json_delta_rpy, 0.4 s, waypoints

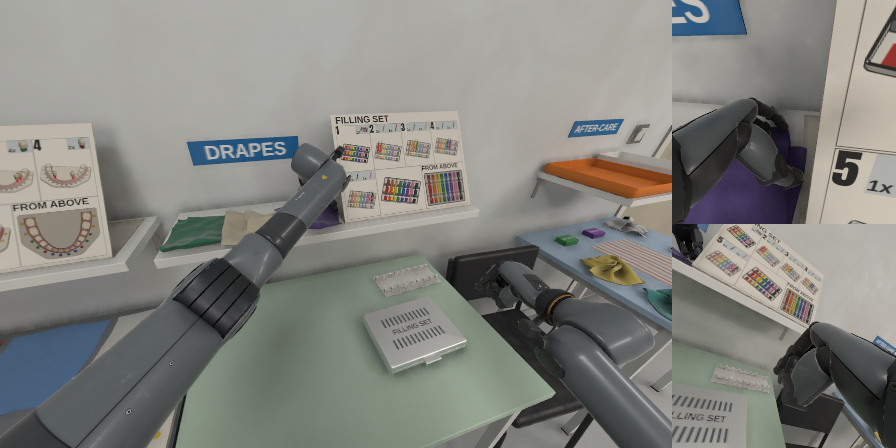R 567 -343 1040, 56 20 -80, 82 -3 57, 0, tips 24 43 81, 23 47 124, 6 44 75, -13 40 67. L 834 34 1126, 27 -44 -86, -73 -67 11, 43, tips 17 -5 124, 27 -87 125, 6 -44 75, -13 -40 66. Base. Head 0 30. Camera 141 0 1453, 87 0 -50, 0 -100 0

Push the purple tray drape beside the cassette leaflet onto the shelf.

{"right": {"position": {"x": -0.5, "y": -0.2, "z": 0.0}, "thumb": {"thumb_x": -0.1, "thumb_y": 0.9, "thumb_z": 0.0}, "index": {"index_x": 0.3, "index_y": 0.5, "index_z": 0.0}, "middle": {"middle_x": 0.0, "middle_y": -0.1, "middle_z": 0.2}, "ring": {"ring_x": 0.2, "ring_y": -0.4, "ring_z": 0.7}}, "left": {"position": {"x": 0.1, "y": -0.6, "z": -3.0}, "rotation": {"roll": 0.0, "pitch": -0.1, "yaw": -0.7}, "thumb": {"thumb_x": 0.3, "thumb_y": -0.1, "thumb_z": 0.0}, "index": {"index_x": -0.2, "index_y": -0.2, "index_z": 0.0}, "middle": {"middle_x": 0.0, "middle_y": -0.2, "middle_z": -0.8}, "ring": {"ring_x": -0.1, "ring_y": -0.1, "ring_z": -0.1}}}
